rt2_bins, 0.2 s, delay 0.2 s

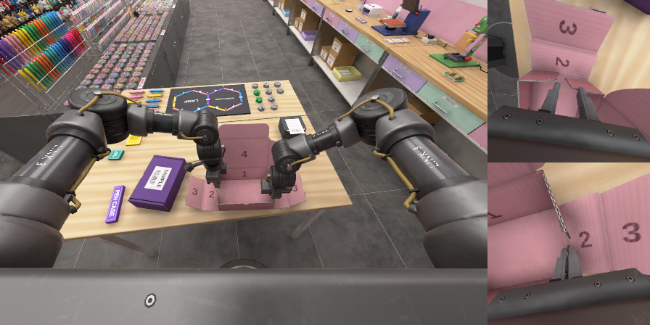R 455 -121 37, 20 0 -98, 2 -100 0, 2. L 483 110 87, 1 0 -100, 100 1 1, 33. Base. Head 0 54. Camera 122 0 714, 59 0 -81, 0 -100 0

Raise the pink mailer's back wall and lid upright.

0 128 128 128 128 128 128 255 126 128 123 128 127 128 198 128 128 128 128 128
